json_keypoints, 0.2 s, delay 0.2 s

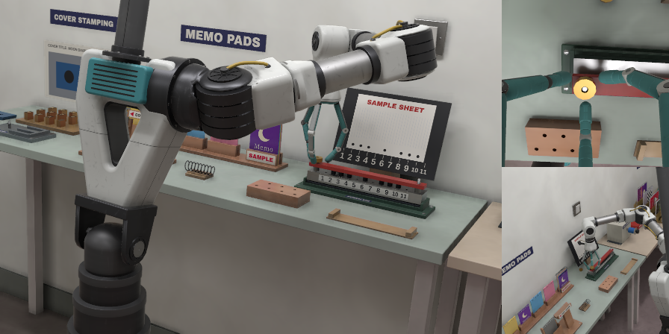R 615 -142 83, 0 0 -100, -43 -90 0, 38, tips 0 -25 200, 22 12 200, -22 13 199. Base. Camera -949 -852 530, 83 48 -27, 52 -85 7
{"arm": {"points": [615.2, -141.9, 202.6, 627.3, -115.9, 82.5, 602.5, -167.9, 82.6], "thumb": [0.0, -25.2, 199.6], "index": [21.9, 12.3, 199.8], "middle": [-21.8, 12.9, 199.4]}, "base": [0.0, 0.0, 0.000]}

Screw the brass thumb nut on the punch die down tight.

{"arm": {"points": [615.0, -142.1, 201.9, 598.2, -118.3, 82.0, 631.1, -165.3, 81.8], "thumb": [0.0, -26.0, 199.6], "index": [21.8, 12.3, 199.9], "middle": [-21.8, 13.0, 199.3]}, "base": [-0.1, -0.1, 0.000]}
